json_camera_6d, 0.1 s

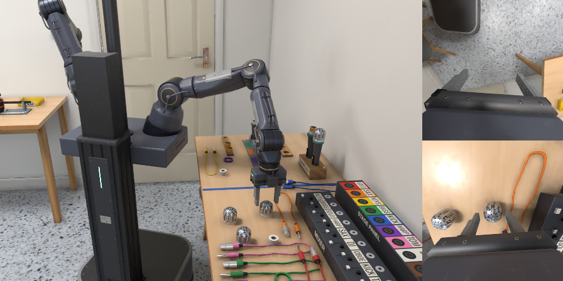R 190 206 1274, -1 92 39, 97 -8 21, 60. L -681 -314 1918, 0 92 38, -96 -10 24, 110. Base. Camera 734, 0 -92 -38
{"right": {"position": [0.190, 0.206, 1.274], "rotation": [-0.228, -0.378, 0.897, 0.974, -0.083, 0.213], "gripper": 0.060}, "left": {"position": [-0.681, -0.314, 1.918], "rotation": [-0.265, 0.369, -0.891, -0.964, -0.101, 0.245], "gripper": 0.110}, "base": [0.000, 0.000, 0.000]}

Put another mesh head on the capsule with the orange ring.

{"right": {"position": [0.190, 0.232, 1.285], "rotation": [-0.228, -0.377, 0.898, 0.974, -0.084, 0.212], "gripper": 0.060}, "left": {"position": [-0.681, -0.314, 1.918], "rotation": [-0.265, 0.369, -0.891, -0.964, -0.101, 0.245], "gripper": 0.110}, "base": [0.000, 0.000, 0.000]}
